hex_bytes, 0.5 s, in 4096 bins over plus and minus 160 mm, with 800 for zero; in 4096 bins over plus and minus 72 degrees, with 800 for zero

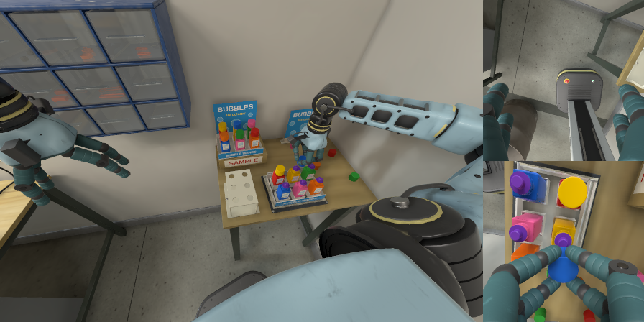R 219 425 377, 0 100 0, -35 0 94, 3, tips 19 -9 129, 19 10 129, -19 10 129, -19 -10 130. L -306 261 181, 0 100 0, 89 0 46, 112, tips 19 66 131, 19 -66 131, -19 -66 131, -19 66 131. Base. Camera 577, 0 76 65, 100 0 0

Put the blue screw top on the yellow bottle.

8777FA83C8077F4800FFF800800800800800800800800800800800800800800800800800800000800800800800800800800800800800800800800800800
